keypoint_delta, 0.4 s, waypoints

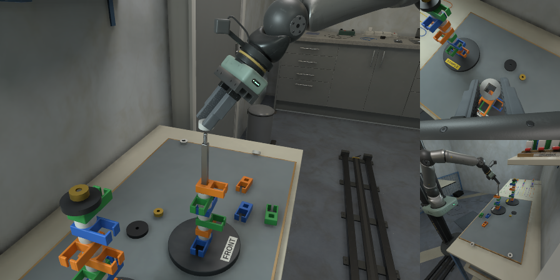R -2 231 530, -61 77 -19, -30 -1 95, 29. Base. Camera 566, 1 46 89, 100 -2 0

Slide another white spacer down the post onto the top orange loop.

R499499491492499524509500470 B500500500
